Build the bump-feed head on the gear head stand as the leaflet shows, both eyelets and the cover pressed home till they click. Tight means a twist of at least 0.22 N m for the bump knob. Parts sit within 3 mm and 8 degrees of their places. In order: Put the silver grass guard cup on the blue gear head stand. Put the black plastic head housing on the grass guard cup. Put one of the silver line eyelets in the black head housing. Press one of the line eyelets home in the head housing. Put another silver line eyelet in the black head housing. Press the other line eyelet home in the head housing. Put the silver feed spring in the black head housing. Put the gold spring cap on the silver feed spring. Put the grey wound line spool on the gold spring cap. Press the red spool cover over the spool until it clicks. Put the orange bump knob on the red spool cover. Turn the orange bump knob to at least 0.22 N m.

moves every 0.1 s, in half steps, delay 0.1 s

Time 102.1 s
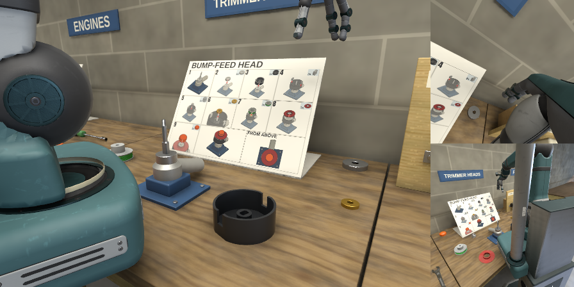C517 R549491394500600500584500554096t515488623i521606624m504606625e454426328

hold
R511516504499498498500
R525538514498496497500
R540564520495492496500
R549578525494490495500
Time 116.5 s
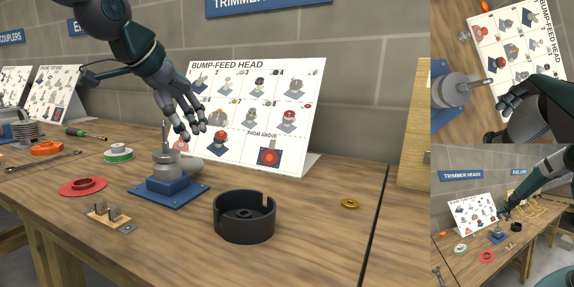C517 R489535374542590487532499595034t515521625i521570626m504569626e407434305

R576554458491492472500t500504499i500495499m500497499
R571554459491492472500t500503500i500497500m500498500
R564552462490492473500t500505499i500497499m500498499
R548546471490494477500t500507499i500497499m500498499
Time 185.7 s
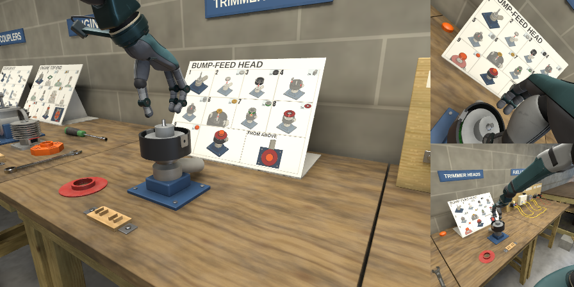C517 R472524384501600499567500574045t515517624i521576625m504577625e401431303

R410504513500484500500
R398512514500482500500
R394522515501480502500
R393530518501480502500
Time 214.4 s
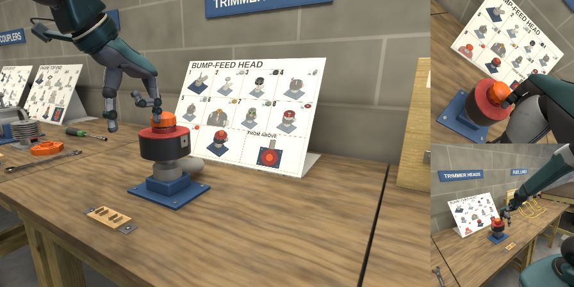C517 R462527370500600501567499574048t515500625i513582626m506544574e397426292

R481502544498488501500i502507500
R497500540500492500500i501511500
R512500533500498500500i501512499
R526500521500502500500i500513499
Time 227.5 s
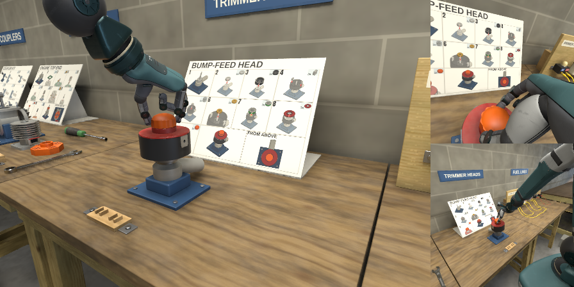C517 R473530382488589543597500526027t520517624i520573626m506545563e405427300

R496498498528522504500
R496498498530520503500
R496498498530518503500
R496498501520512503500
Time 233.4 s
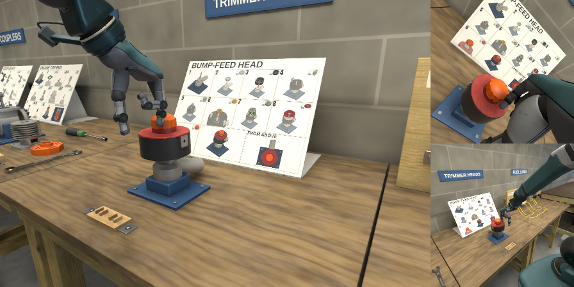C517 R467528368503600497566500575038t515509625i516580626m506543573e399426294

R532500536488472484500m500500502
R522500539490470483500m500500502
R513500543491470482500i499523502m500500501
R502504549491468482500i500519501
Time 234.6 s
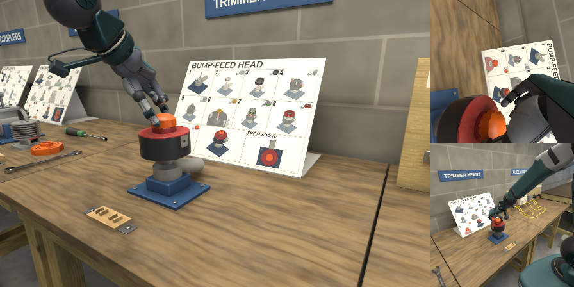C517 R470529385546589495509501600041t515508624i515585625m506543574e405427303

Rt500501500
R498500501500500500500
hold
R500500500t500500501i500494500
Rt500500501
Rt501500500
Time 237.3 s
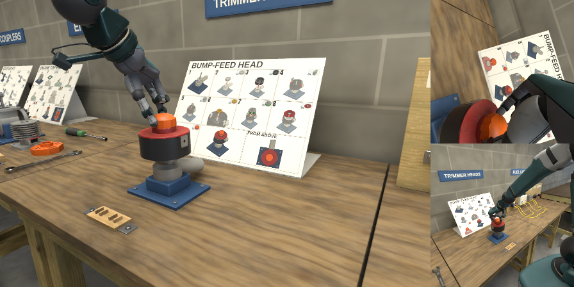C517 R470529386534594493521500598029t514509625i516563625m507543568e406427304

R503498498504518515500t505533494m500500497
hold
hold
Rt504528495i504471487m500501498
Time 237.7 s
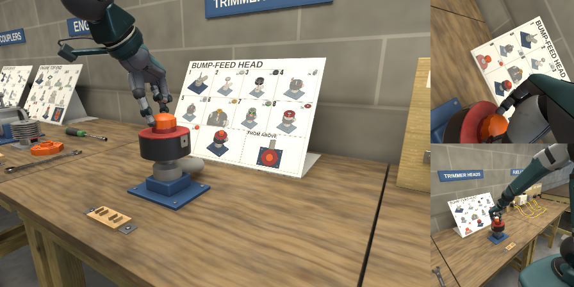C517 R470529386524597492533500594027t515511624i517563625m507544565e406428304

Rt501513499i501486496m500500499
Rt500499500i500501500m500500501
Rt500497500i501502500
Rt500495500i501504500
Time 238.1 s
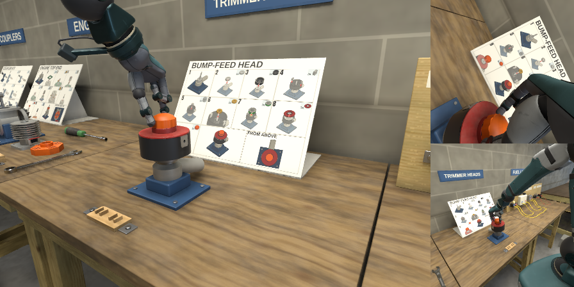C517 R470529386524597491533500594029t515510625i516564626m507544564e406428304

Rt500489499i501519499m500500503
Rt500493500i499523499m500500506
Rt500499500i498517499m500500506
Rt500506500i498505500m500500506
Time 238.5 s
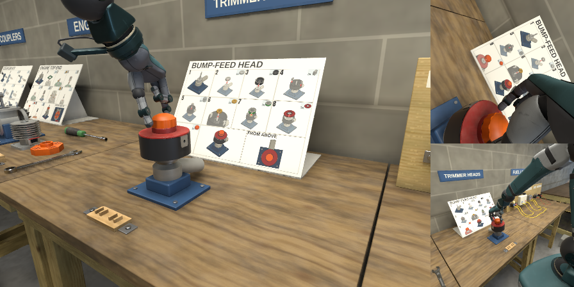C517 R470529386524597491533500594045t515502624i517581625m507543568e406428304

Rt500507500i499498500
hold
hold
hold
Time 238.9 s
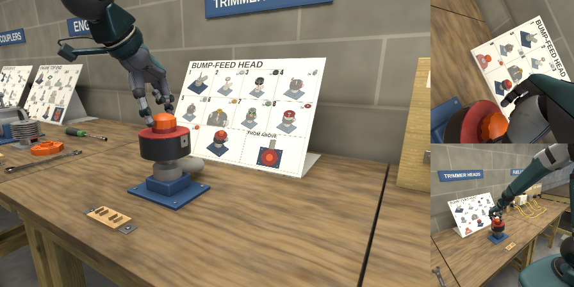C517 R470529386524597491533500594041t515508624i515585625m507543573e406428304

R500500497498490491500m500500501
R498502494497480482500
R500502493496476478500
R500500493496476478500
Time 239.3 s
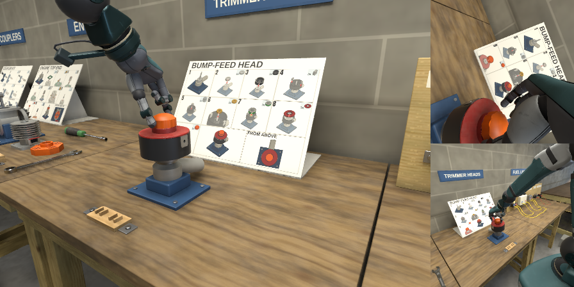C517 R470529385533594492525499597041t515508624i515585625m507543574e406427303

R500502493495476476500
R500502493496478478500
R499502496498486487500
R500500497499496496500
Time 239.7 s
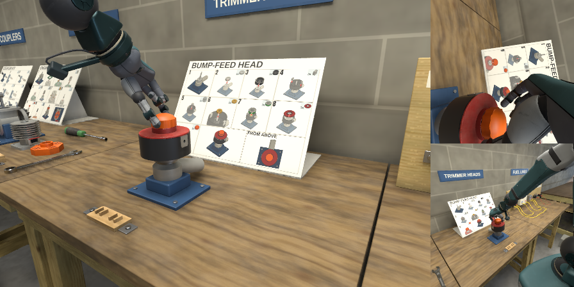C517 R471529384548588496509500600041t515508624i515585625m507543574e404427302

hold
R500500500500500500500
R500500500t500504500i500494500
hold
Rt500504500i500494500
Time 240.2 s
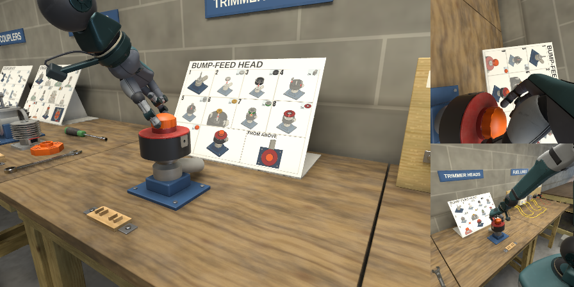C517 R471529384549587496508500600040t515509624i515584625m507543574e404427302

Rt500504500i500495500
Ri500495500
Rt500504500i500495500
Rt500499500i500496500
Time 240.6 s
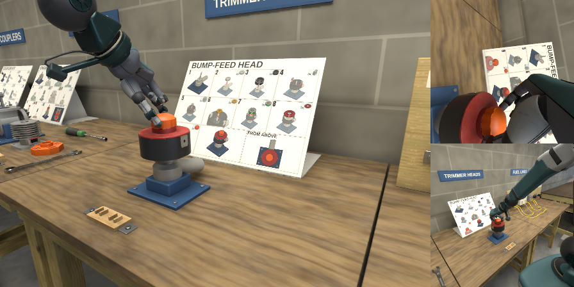C517 R471529384549587496508500600031t515513624i515576625m507543574e404427301

Rt500501500i500500501
Rt501513498i501489498m500500498
Rt502526495i503477494m500500497
Rt503533492i504469490m500500497
Rm500500497
Rt502534491i504468489m500500497
Rm500500497
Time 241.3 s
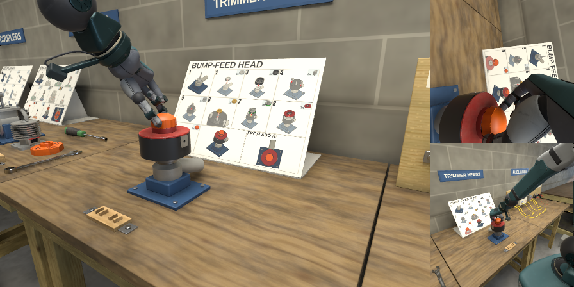C517 R471529384549587496508500600027t515516624i515573625m507543571e404427301

Rm500500497
R503498500502508509500m500500497
R504498502503518518500
R506498501504522522500m500500497
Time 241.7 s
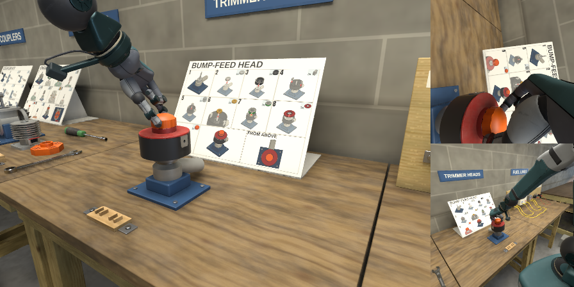C517 R471529384547588495510500600027t515516624i514573625m507544567e404427302

R506498501504524522500
R506498501506524521500
R507498500506524518500m500501498
R504498499504516512500
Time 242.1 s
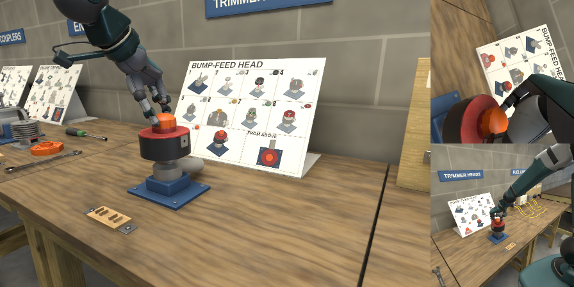C517 R471529384532594491526500597027t514516624i514573625m507544565e406427303

hold
hold
R503498498503510508500
R504498499505518514500
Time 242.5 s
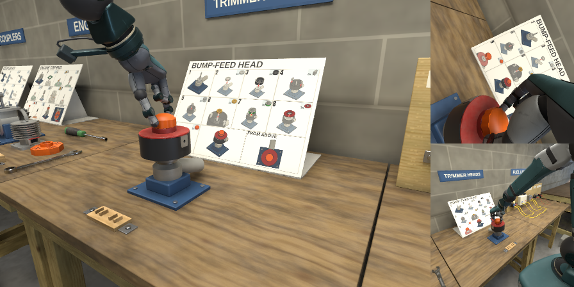C517 R471529384526596491532500595028t514516624i514573625m507545563e406427303

R506498498506524515500
R505498496509524516500
R505500496509524516500
R505500496508522514500
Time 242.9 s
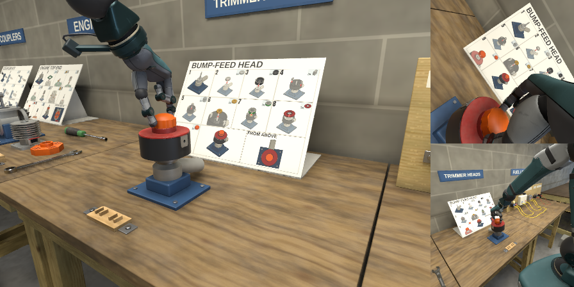C517 R471529384515599492546500589027t514516624i514573625m507545563e407428304

R503500498504516509500
hold
hold
R502500496504510505500
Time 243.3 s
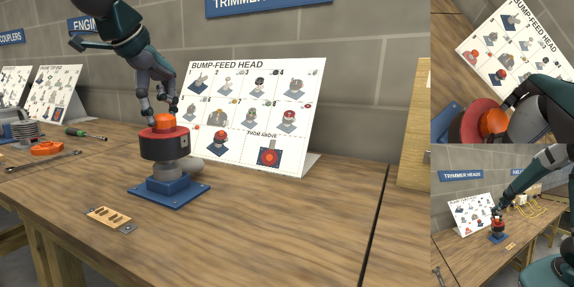C517 R472529384508600494555501584027t514516624i514573625m507545563e407428304

R504500495508520511500
R504500495510524513500
R504500495510524513500
R502500493511524512500
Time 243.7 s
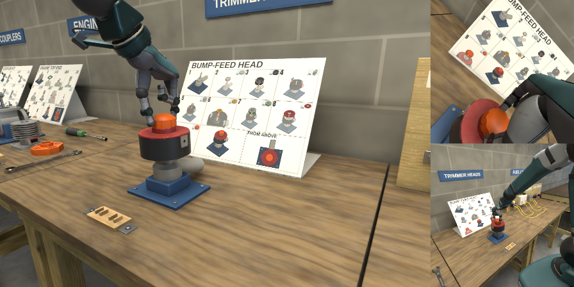C517 R472529384502600498563500577027t514516624i514573625m507545563e407428304

R502500493511522512500
R501500494508514507500
R501500494502506503500
hold
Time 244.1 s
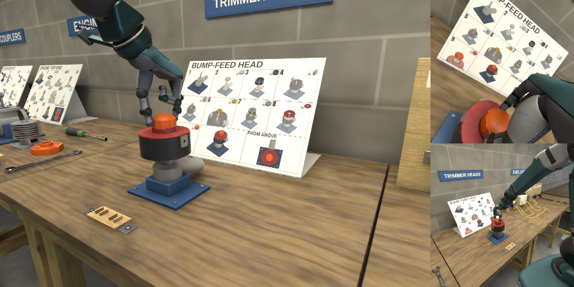C517 R472529384495600505573500568027t514517624i514573625m507545563e407428304

hold
R501500494506510505500
R501500494510520510500
R502500493513524510500
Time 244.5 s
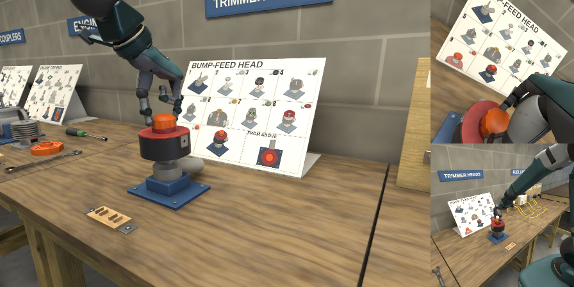C517 R472529384494600507575500566027t514517624i514573625m507545563e407428303

R501502492513524510500
R501502492514524509500
R501502492514522509500
R500502493509516506500
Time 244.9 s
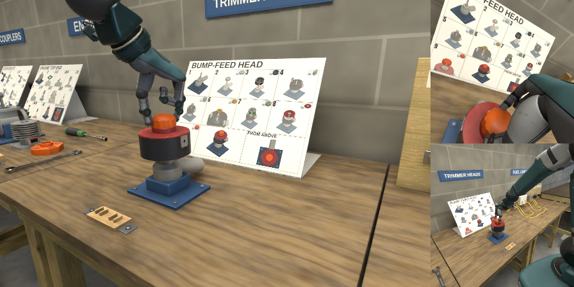C517 R472529384489598518585500553027t513517624i514573625m507545563e407427303

hold
hold
R500502493506510505500
R500502490513520508500
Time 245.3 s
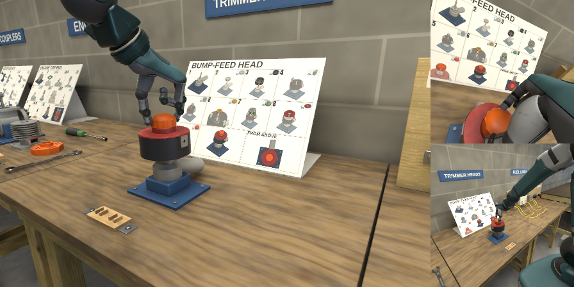C517 R472529384488597523588500548027t513517624i515573625m507545563e406427302

R500502490519524508500
R499502488519524508500
R499502488520524507500
R499504488520522507500
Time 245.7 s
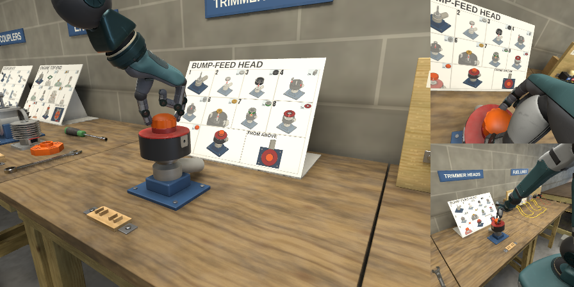C517 R472529384487593535594500535027t512518624i515574625m507545563e405427301

R498502491514514505500t507532491
hold
hold
R498502491510510503500
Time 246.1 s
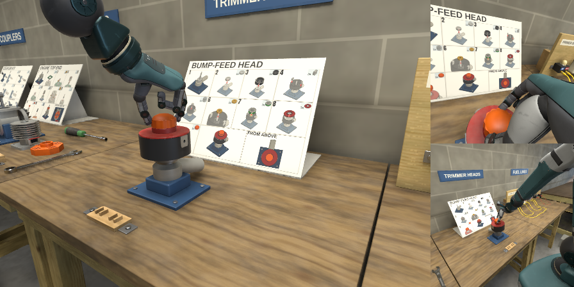C517 R472529383488589545597500525026t512518624i515574625m507545563e405427300

R497504490518516504500
R497504490522520506500
R497504490524518505500
R497504490524518505500
